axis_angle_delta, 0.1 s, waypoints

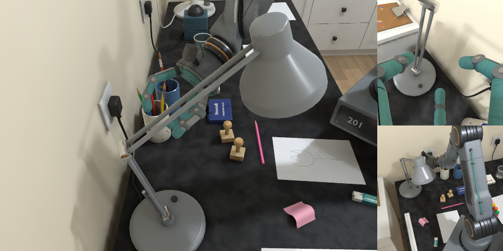R 564 -281 239, 84 -3 -53, -16 -96 -21, 71, tips 0 -51 147, 35 20 142, -35 20 142. Camera 801 68 624, -47 -55 -69, -73 68 -5

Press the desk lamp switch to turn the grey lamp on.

position: -0.6 -0.2 -4.6; rotation: 0.84 0.30 -0.46 17.8; gripper: 4.5; thumb: 0.0 1.5 -0.9; index: -1.2 -0.7 -1.0; middle: 1.2 -0.7 -1.0
